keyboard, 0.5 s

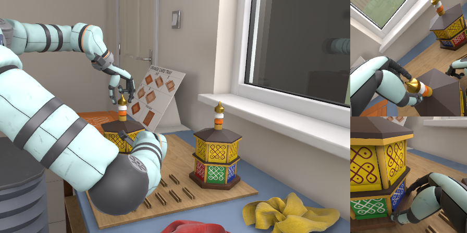R -100 383 870, -54 74 40, 58 -2 81, 33, tips 17 8 105, 14 71 105, 5 36 61. L -152 186 911, 1 100 0, -79 1 -61, 23, tips 13 -15 104, 13 -64 106, 6 -37 62. Base. Camera 415, 1 25 97, 100 -3 0

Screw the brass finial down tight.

R> z2 L> f1 x10 thumb -1 -7 0 index 0 9 0
